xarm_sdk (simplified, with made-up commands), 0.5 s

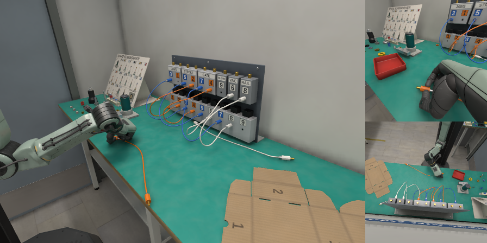R 405 187 749, -36 39 -85, 73 68 0, 1, tips 22 40 127, 25 68 129, 8 53 82, -14 49 74. Base. Camera 516 -690 1194, 19 89 -41, 97 -23 -5
arm.set_servo_cartesian([405.4, 187.1, 749.0, -179.8, -32.0, 132.8])
arm.set_gripper_position(10)
arm.move_thumb(22.3, 40.1, 127.5)
arm.move_index(24.6, 68.4, 129.5)
arm.move_middle(8.4, 52.9, 82.3)
arm.move_ring(-13.6, 48.7, 74.0)
base.move(0.0, 0.0, 0.0)

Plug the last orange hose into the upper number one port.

arm.set_servo_cartesian([422.6, 195.3, 809.2, -179.3, -31.5, 118.1])
arm.set_gripper_position(0)
arm.move_thumb(22.2, 42.8, 126.7)
arm.move_index(24.7, 65.4, 128.5)
arm.move_middle(8.4, 53.4, 77.2)
arm.move_ring(-13.6, 50.6, 68.3)
base.move(-0.1, 0.0, 0.0)
